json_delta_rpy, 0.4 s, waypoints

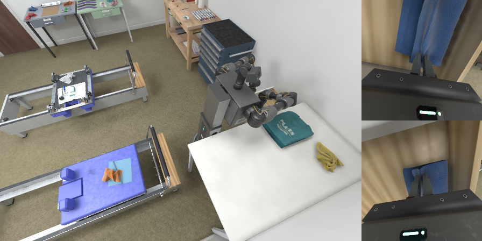R 420 -32 729, -1 -12 -99, -100 -2 1, 7. L 416 120 730, -1 -16 -99, -100 -2 1, 7. Base. Camera -638 -629 2081, 18 51 -84, 93 -36 -2

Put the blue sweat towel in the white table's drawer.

{"right": {"position": {"x": 9.9, "y": -0.6, "z": -24.3}, "rotation": {"roll": -0.2, "pitch": -0.4, "yaw": 0.7}, "grip": 0.05}, "left": {"position": {"x": 8.0, "y": 0.6, "z": -23.6}, "rotation": {"roll": 0.0, "pitch": 0.0, "yaw": 0.8}, "grip": 0.04}, "base": {"forward": -0.1, "left": 0.0, "turn_left": 0.0}}
